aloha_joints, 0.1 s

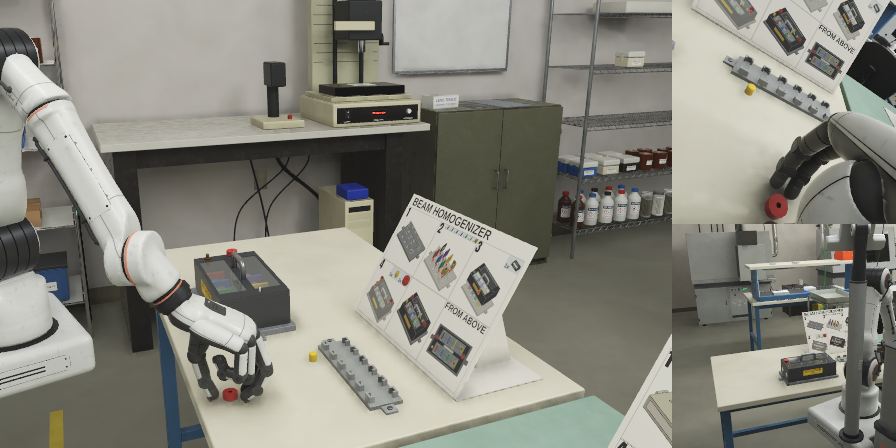R joints 68 8 134 67 26 -111, 327 -392 21, 0 0 -100, 87 -50 0, 36, tips 22 38 177, 34 95 178, 9 95 178, -14 57 93, -30 56 84. Torso joints 529. Camera -135 -1315 625, 58 76 -29, 80 -60 0
[1.181, 0.142, 2.344, 1.174, 0.452, -1.934, 0.26, 0.022, 0.038, 0.177, 0.034, 0.095, 0.178, 0.009, 0.095, 0.178, -0.014, 0.057, 0.093, -0.030, 0.056, 0.084, 0.529]

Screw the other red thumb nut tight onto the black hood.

[1.182, 0.144, 2.347, 1.195, 0.452, -1.957, 0.22, 0.022, 0.042, 0.177, 0.034, 0.091, 0.178, 0.009, 0.091, 0.178, -0.014, 0.057, 0.094, -0.030, 0.056, 0.084, 0.528]
